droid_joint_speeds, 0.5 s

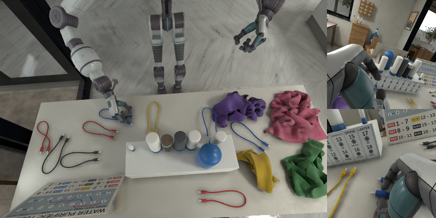R joints 24 60 -47 99 34 -11 78, 618 -282 4, 21 68 -70, 97 -23 7, 10, tips 24 36 134, 27 77 134, 9 54 93. L joints -25 57 32 137 80 -35 46, 467 299 357, 25 -79 -56, -97 -17 -18, 12, tips 24 -36 133, 26 -81 135, 9 -55 93. Torso joints 553. Base. Camera 1049 -53 970, -43 -2 -90, 6 100 -5

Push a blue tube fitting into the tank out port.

[0.08, 0.02, -0.10, -0.01, 0.10, -0.02, -0.01, 0.89, 0.000, 0.000, 0.000, -0.003, 0.005, 0.003, -0.001, 0.000, 0.002, 0.00, 0.00, 0.00, 0.00, 0.00, 0.00, 0.00, 0.90, 0.000, 0.000, 0.000, 0.000, 0.000, 0.000, 0.000, 0.000, 0.000, -0.001, 0.000, 0.000, 0.000]
